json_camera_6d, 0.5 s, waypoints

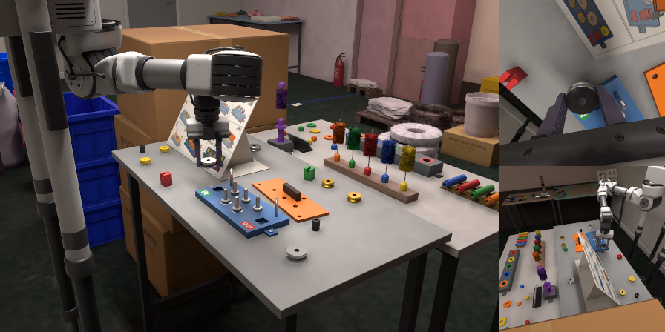R -114 -13 1273, 0 92 38, 98 -6 16, 44. Base. Camera 550, 0 -93 -38
{"arm": {"position": [-0.114, -0.013, 1.273], "rotation": [-0.173, -0.376, 0.911, 0.985, -0.062, 0.161], "gripper": 0.044}, "base": [0.000, 0.000, 0.000]}

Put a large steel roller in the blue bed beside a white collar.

{"arm": {"position": [-0.043, -0.003, 1.196], "rotation": [-0.162, -0.369, 0.915, 0.987, -0.059, 0.151], "gripper": 0.034}, "base": [0.000, 0.000, 0.000]}
